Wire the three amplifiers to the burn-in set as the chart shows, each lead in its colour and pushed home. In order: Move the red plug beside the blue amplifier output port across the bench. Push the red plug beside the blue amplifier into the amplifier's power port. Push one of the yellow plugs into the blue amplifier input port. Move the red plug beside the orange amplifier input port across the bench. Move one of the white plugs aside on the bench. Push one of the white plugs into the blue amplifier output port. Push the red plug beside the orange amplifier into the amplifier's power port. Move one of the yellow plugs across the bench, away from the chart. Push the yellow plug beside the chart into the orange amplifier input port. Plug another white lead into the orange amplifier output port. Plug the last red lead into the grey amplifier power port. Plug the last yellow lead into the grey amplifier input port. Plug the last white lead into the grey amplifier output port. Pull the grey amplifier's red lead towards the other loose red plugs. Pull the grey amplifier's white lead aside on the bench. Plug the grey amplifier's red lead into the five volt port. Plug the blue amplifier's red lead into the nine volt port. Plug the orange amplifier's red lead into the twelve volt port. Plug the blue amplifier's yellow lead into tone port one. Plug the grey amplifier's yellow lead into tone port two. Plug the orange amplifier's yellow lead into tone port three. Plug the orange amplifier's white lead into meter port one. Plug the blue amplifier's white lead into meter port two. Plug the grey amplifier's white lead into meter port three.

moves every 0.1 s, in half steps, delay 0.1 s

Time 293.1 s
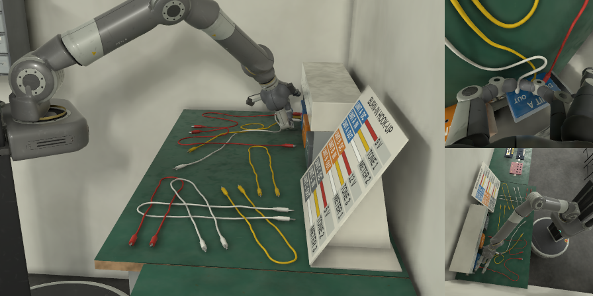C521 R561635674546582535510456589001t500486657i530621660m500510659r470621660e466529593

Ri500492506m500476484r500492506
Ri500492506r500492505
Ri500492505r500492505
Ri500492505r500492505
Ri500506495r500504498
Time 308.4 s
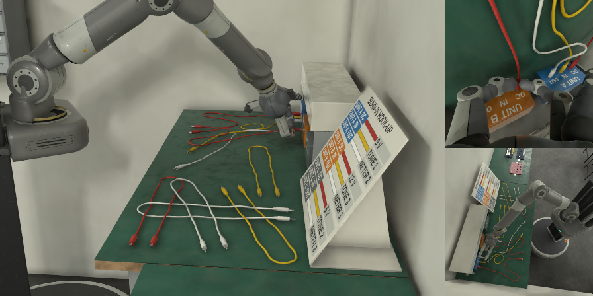C521 R558634649548581534510456589003t500484659i530626656m500511661r470627655e461521576

R507498498
R507498498
R508498499
R508500499
hold
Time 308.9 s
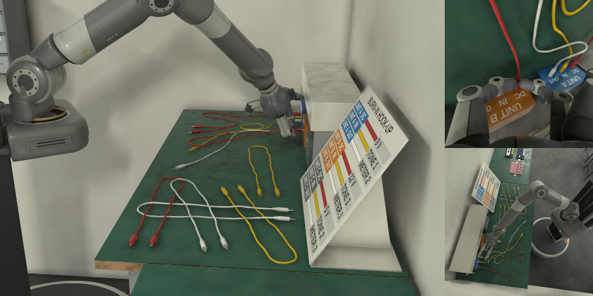C521 R559634649548581534510456589003t500484659i530626656m500511661r470627655e462521575

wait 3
R503500500t500505497m500493496
R498500499t500499500m500499500
R497502500t500498500m500501500
R497506500t500497500m500503500
R498508503t500496500m500505500
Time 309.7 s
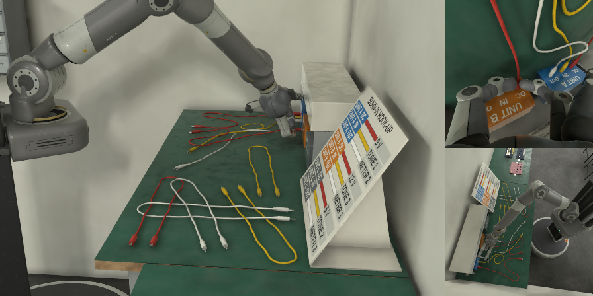C521 R559634649548581534510456589004t500484659i530626656m500511661r470627655e462521576

R498508503t500496499m500507499r500499501
R496508502i500499501
R496506502t500499499m500503499r500499501
R499502502500498500500r500499501
hold
